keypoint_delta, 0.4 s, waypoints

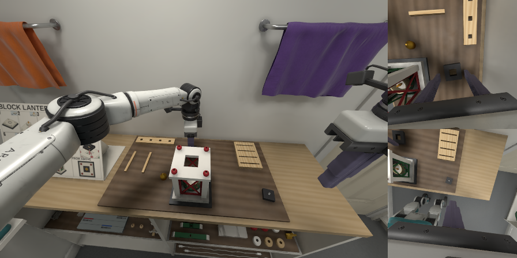R 295 279 157, 0 100 0, 100 0 -7, 0. L -13 466 429, 0 100 -1, -2 1 100, 76. Base. Head 4 40. Camera 1376, 0 64 77, 100 0 0

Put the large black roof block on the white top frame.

R499500501502500499502500499 L498529502499499501500500501 B500500500 E500500
